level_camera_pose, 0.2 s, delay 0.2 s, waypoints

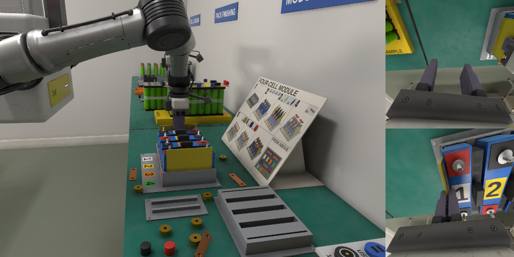R -44 298 924, -1 100 0, 20 0 -98, 2. L -70 174 1105, 0 100 0, -6 0 -100, 46. Base. Camera 1164, 1 32 95, 100 -2 0
R489574481499600500520500402002 L483544526500600500494500400046 B500500500

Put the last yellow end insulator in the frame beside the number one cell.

R489574481500600500520500402012 L483544526500600500495500400046
